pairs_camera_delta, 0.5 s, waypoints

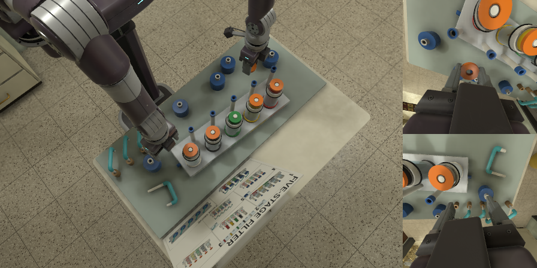R -112 39 875, 6 33 94, -62 75 -22, 76. L 168 -234 962, 4 32 95, -57 79 -23, 41. Base. Camera 1854, -4 -32 -95

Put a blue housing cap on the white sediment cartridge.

R: position x=-67 y=+44 z=+63 rotation rx=+0.1 ry=+2.9 rz=+10.3 | L: position x=-43 y=+109 z=-80 rotation rx=+0.5 ry=+5.4 rz=+16.8 grip=-10 | base forward=+0 left=+0 turn_left=+0.0
